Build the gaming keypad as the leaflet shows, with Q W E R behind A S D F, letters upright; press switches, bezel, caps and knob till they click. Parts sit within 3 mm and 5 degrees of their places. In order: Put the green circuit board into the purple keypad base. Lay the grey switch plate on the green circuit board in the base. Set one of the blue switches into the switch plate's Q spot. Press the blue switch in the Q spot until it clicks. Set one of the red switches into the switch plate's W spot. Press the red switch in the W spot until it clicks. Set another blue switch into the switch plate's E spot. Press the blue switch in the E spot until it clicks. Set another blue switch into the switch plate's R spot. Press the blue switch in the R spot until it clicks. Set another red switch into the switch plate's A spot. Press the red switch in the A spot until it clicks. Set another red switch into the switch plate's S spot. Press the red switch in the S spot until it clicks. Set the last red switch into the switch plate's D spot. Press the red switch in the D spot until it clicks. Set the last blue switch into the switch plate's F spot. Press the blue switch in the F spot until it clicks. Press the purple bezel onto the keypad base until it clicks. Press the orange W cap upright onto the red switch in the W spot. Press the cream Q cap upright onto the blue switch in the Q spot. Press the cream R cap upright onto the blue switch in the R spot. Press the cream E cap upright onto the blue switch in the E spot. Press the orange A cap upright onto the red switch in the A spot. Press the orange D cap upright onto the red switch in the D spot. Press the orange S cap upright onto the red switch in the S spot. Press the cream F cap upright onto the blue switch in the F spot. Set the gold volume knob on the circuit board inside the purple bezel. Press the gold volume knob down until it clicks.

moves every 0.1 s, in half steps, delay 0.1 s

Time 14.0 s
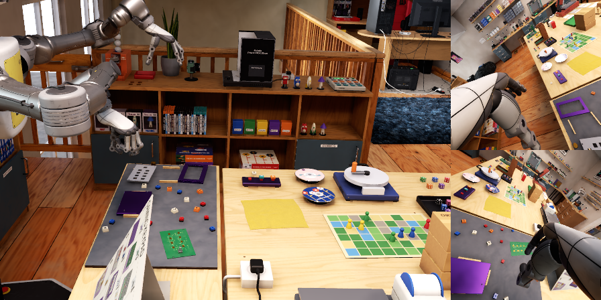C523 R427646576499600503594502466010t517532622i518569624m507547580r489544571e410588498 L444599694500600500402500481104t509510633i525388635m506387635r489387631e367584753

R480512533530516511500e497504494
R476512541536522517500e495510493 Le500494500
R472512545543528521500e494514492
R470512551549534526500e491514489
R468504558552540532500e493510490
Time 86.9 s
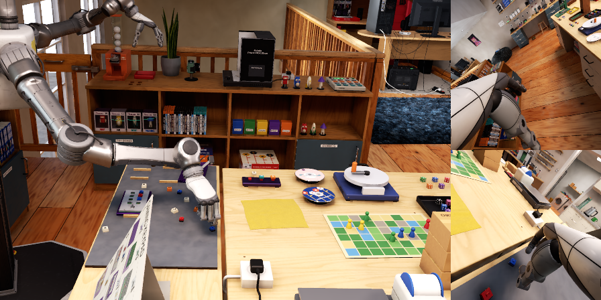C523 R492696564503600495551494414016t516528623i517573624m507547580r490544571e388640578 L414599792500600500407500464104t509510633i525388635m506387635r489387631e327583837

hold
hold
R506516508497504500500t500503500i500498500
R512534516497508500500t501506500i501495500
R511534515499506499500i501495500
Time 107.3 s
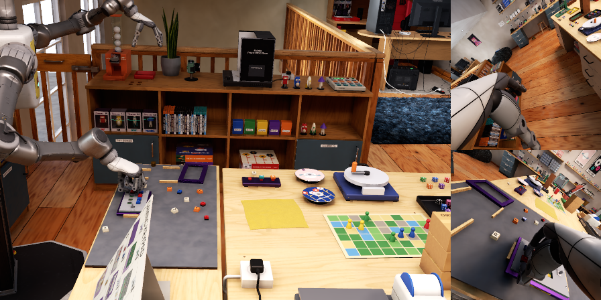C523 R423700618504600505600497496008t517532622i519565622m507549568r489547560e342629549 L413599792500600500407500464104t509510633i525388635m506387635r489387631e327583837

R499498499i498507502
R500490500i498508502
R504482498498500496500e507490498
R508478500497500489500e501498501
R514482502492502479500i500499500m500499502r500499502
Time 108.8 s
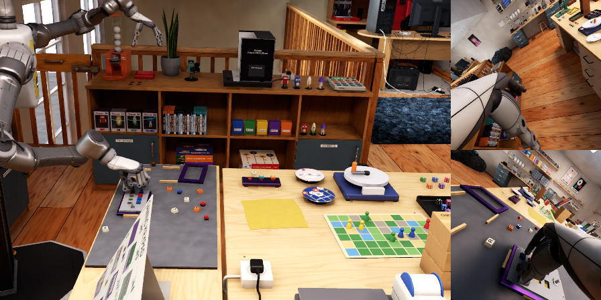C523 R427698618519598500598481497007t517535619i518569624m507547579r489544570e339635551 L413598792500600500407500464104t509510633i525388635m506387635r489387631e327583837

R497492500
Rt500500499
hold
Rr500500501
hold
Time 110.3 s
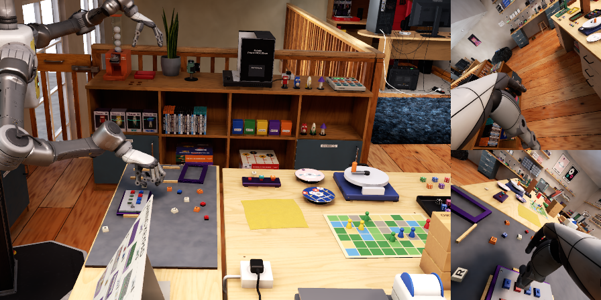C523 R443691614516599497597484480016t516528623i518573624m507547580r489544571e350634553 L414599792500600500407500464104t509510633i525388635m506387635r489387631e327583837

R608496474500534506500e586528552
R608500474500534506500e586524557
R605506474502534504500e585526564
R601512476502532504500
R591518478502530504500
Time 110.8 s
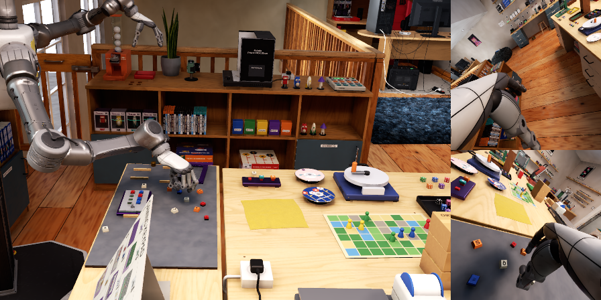C523 R472692607508600496586491450016t516528623i518573624m507547580r489544571e372641566 L414599792500600500407500464104t509510633i525388635m506387635r489387631e327583837

R563522485501522501500
R534520493499512499500
R511512497
hold
hold
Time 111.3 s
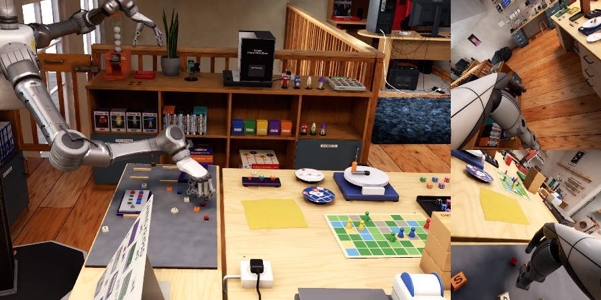C523 R484697604506600495579493439016t516528623i518573624m507547580r489544571e383645578 L413599792500600500407500464104t509510633i525388635m506387635r489387631e327583837

hold
hold
hold
R505516510503500500500t501504500i500496500
R512532516503498500500t501506500i500495500
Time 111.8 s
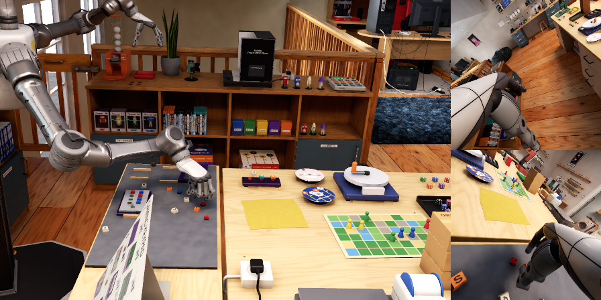C523 R485698604506600495579492439016t516528623i518573624m507547580r489544571e383645578 L414599792500600500407500464104t509510633i525388635m506387635r489387631e327583837

R509534514i500495500
R502524504t501506500i501494500
R497512500t501506500i501494500
R497502500t501506500i501494500
Rt501506500i501494500
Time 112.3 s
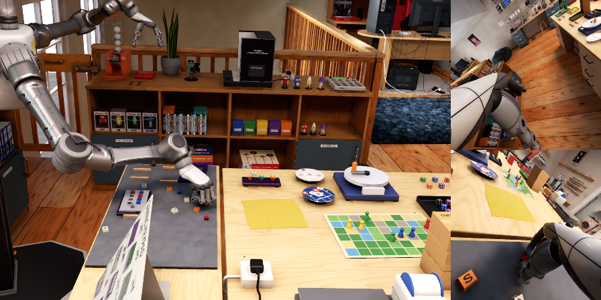C523 R486705606506600496579493440003t517537623i519565624m507547580r489544571e384649582 L414599792500600500407500464104t509510633i525388635m506387635r489387631e327583837

Rt500502499i500497499
Rt501505498i501495497m500500498r500500498
R497500500t500508496i501492495m500500496r500500497
Rt500507497i501494496r500500497
Rt500505498i500496498m500500497r500500497
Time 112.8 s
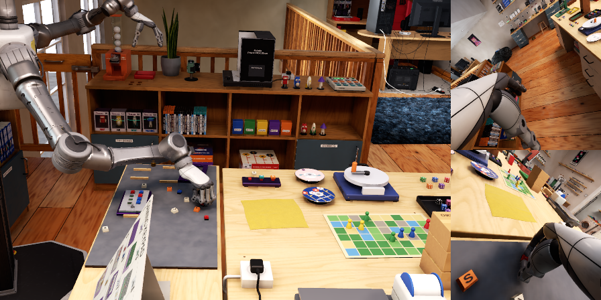C523 R486705606506600496579493440000t518539622i519563623m507547577r489544569e384649582 L413599792500600500407500464104t509510633i525388635m506387635r489387631e327583837

R497496500t500505499m500500497r500500497
R497482500t500504499m500500497r500500497
R489466500500498500500e504482487
R459452503497488500500t501506498i501496499m500501498r500501498
R422448505496478499500t501507497i501495498m500501498
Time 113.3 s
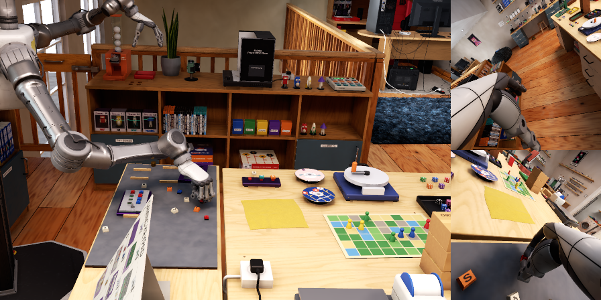C523 R485700606506600496580493441000t518539623i519563623m507547573r489544565e383647580 L414599792500600500407500464104t509510633i525388635m506387635r489387631e327583837

R394456509494472497500
R379470511494468497500t501509497i501493497m500500497r500501498e423466424
R376484511496466499500e419460428
R375492512496464499500e417456434
R373498511494464497500t500508497m500501498r500501498e415456441
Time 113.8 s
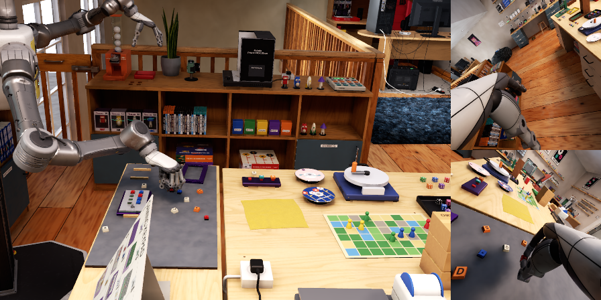C523 R456692608510599493593488465000t518539623i519563623m507548570r489546562e365639561 L413598792500600500407500464104t509510633i525388635m506387635r489387631e327583837

R374502509496466496500e414456448
R382510511497466497500
R393520510497470497500
R427528506499480499500
R462528503500490500500
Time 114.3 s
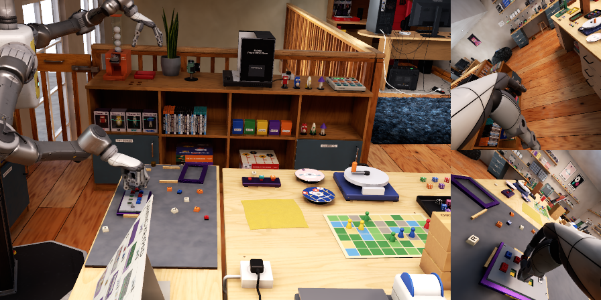C523 R426695611516598492598483494001t518539622i519563623m507549568r489546561e342629549 L413598792500600500407500464104t509510633i525388635m506387635r489387631e327583837

R487520502
hold
hold
hold
Rt500508497
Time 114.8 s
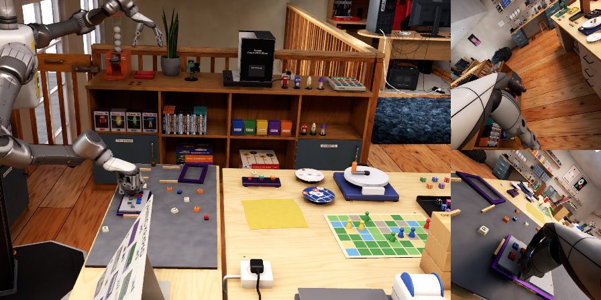C523 R424698611516598492599483497001t518539622i519563623m507549568r489546561e337630548 L414599792500600500407500464104t509510633i525388635m506387635r489387631e327583837

Rt500508497
R497500500500498500500t500508497
R494502500t500508497
R494504500499498499500t500508497
R497506500t500508497
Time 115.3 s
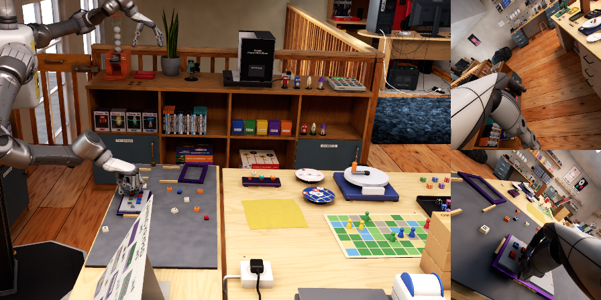C523 R424699611516598493599483498001t518539622i519563623m507549568r489546561e337630548 L414599792500600500407500464104t509510633i525388635m506387635r489387631e327583837

R496504502t500508497
R493502505t500508497
R493502505503500503500t500508497
R496502502510500509500t500508497
R500502497515500516500t500508497e521466489
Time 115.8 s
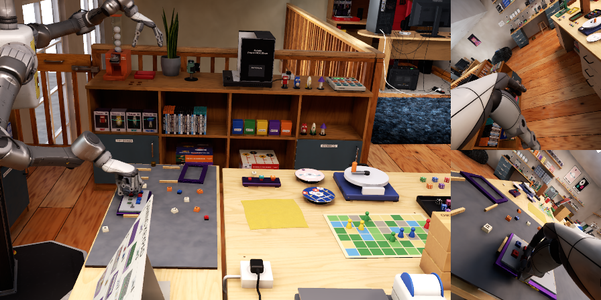C523 R423700612516598493599484498001t518539622i519563623m507549568r489546561e336631549 L413599792500600500407500464104t509510633i525388635m506387635r489387631e327583837

R504504496519500520500t500508497
R504502496516500518500t500508497
R501502496t500509497
Rt500509497
Rt500509497
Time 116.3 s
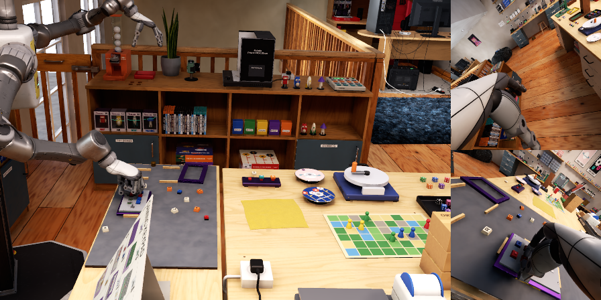C523 R423700612503600506600497497001t518539622i519563623m507549568r489546561e340623546 L413599792500600500407500464104t509510633i525388635m506387635r489387631e327583837

Rt500509497
Rt500504499i500497499
Rt500500499i500501500
Rt500499500
Rt500499500
Rt500499500i500502500
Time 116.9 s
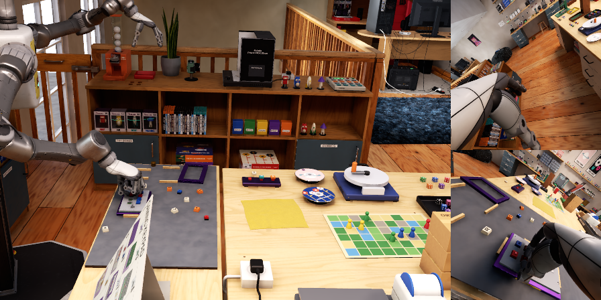C523 R423700612503600506600497497002t518538622i519563623m507549568r489546561e340623546 L413599792500600500407500464104t509510633i525388635m506387635r489387631e327583837

Rt500499500i500503501
Rt499496500i499507501
hold
Ri499508501
Rt500499500i499507501
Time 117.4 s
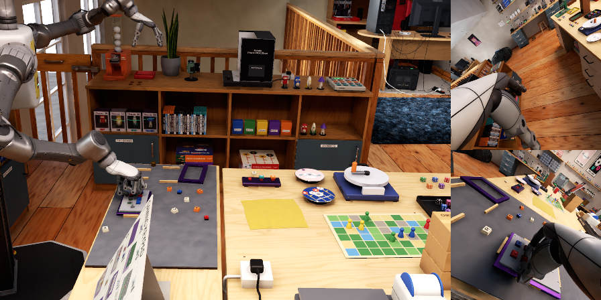C523 R423700612503600506600497497007t517534623i519565622m507549568r489546561e340623546 L413599792500600500407500464104t509510633i525388635m506387635r489387631e327583837

R500500500
R500492500i498508503
R503484500499500499500
R506478500497500494500
R510480501495502485500i500501500
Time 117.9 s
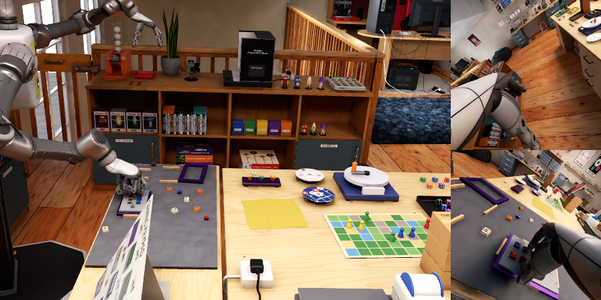C523 R424699612504600505600496497011t517533623i517572624m507549568r489546561e341622546 L414599792500600500407500464104t509510633i525388635m506387635r489387631e327583837

R517488505490502475500i500497500m500499503r500499503e482548513
R516498504490500475500i501495499m500498507r500499505e482550516
R509508502m500498508r500499506
R500516500m499499508r500499506
R497522500r500499505
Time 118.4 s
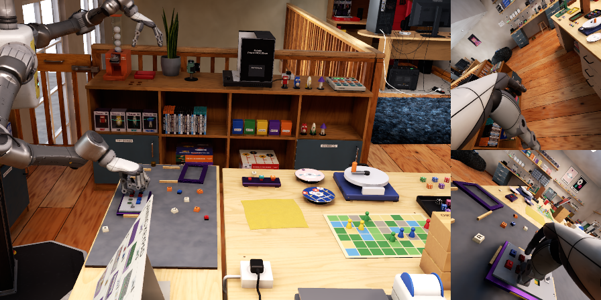C523 R428697612519598499598481497008t517534622i518569624m507547575r489545566e337630548 L413598792500600500407500464104t509510633i525388635m506387635r489387631e327583837

R497524500r500499503
Rt500497502
R500510500t499496503
R501494499t499495504
R501486499t499495504
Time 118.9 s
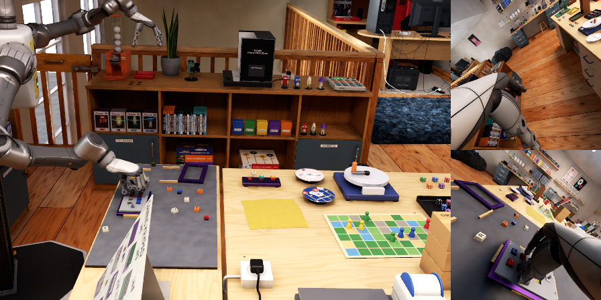C523 R428698612519598500598481497006t517535620i518569624m506546579r489544570e337631549 L413599792500600500407500464104t509510633i525388635m506387635r489387631e327583837

Rt499496503
R494494500
Rt500501499m500501501r500499501
hold
hold
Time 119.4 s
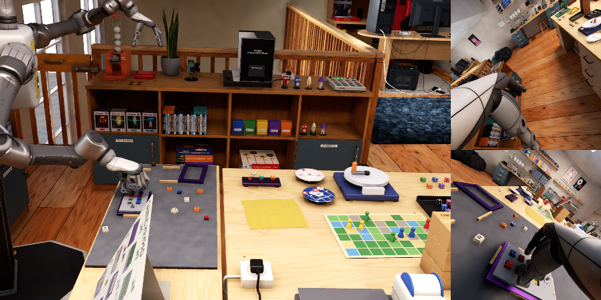C523 R428697612519598500598481497010t516531623i518569624m506547579r489543571e337630548 L413598792500600500407500464104t509510633i525388635m506387635r489387631e327583837

R504484498t500500499i500501500m500500501
R511472494t499496500i499504500
R539470479500498503500t499496500i499504500e538456491
R573474462e561444493
R601480449500496506500e569446499
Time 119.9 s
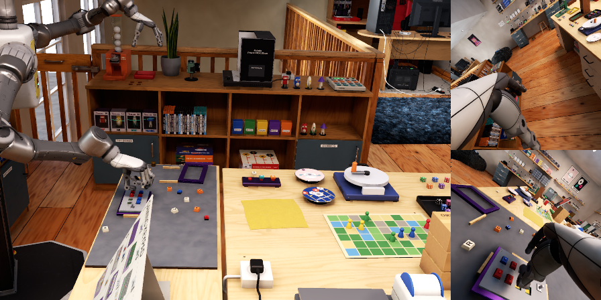C523 R434692609518598500598482498015t516529623i518573624m506547580r489543571e340625547 L413598792500600500407500464104t509510633i525388635m506387635r489387631e327583837

R612486443500494506500e572456507
R615490443500494506500
R616494441500494506500
R615498440500496506500
R614504441499496504500
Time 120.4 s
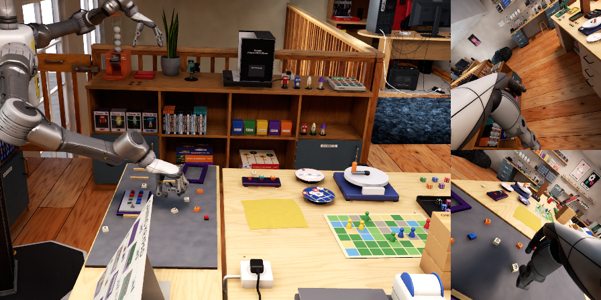C523 R464691593511599501599489503015t516528623i517573624m506547580r489543571e359613549 L414599792500600500407500464104t509510633i525388635m506387635r489387631e327583837

R611512444499496504500
R601520449499496504500
R572522466499496501500
R540522483
R514514494
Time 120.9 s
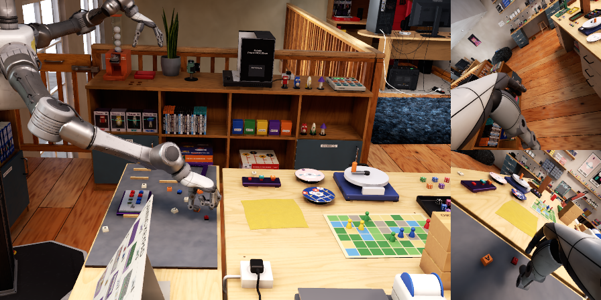C523 R489695581507600501600493506016t516528623i517573624m506547580r489543571e379614559 L414599792500600500407500464104t509510633i525388635m506387635r489387631e327583837

hold
hold
R496500502
hold
hold
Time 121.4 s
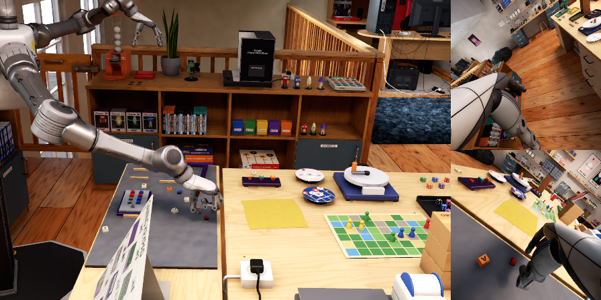C523 R490697580507600501600493506016t516528623i517573624m506547580r489543571e381616560 L413599792500600500407500464104t509510633i525388635m506387635r489387631e327583837

hold
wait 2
R496516513500498500500t501504500i501496500
R495532523t501506500i501495500
R497534519i501495500
R498526509t501506500i500495500
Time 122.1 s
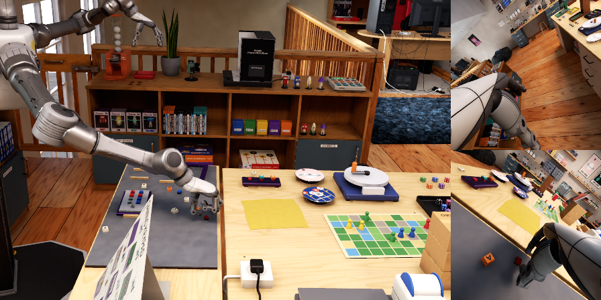C523 R490700582507600501599493507013t516530623i518571624m506547580r489543571e381619562 L413598792500600500407500464104t509510633i525388635m506387635r489387631e327583837

R497512503t501506500i500495500
R497502500t501506500i500495500
Rt501506500i501495500
Rt500502499i500498499
Rt500504498i500495497m500500499r500501499
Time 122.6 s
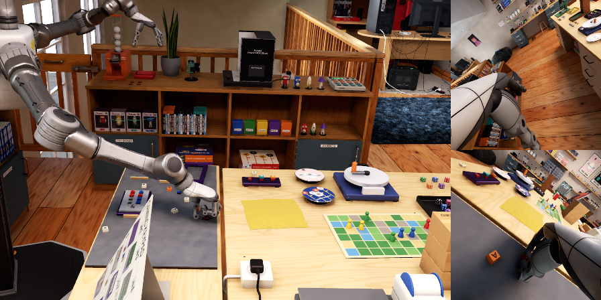C523 R490705583507600501599493507001t518538623i518565624m507547580r489543571e381622563 L413598792500600500407500464104t509510633i525388635m506387635r489387631e327583837

Rt501507497i501492496m500500496r500500497
Rt500507497
Rt500505498i501496498m500500497r500500497
R496496502t500505499m500500497r500500497
R496484502t500504499m500500497
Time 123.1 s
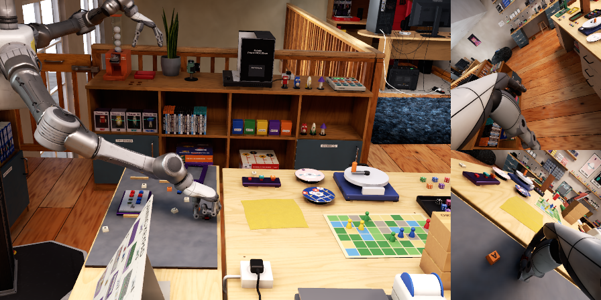C523 R490704583507600501599493507000t518539622i519564623m507547576r489543568e381622563 L413599792500600500407500464104t509510633i525388635m506387635r489387631e327583837

R493470502t500504499r500501498
R468454511499500499500
R437448521497502497500t501506498i501494498m500501498r500501498
R408456529497504497500
R392468534498504496500t501508497i501493497m500500497r500501497
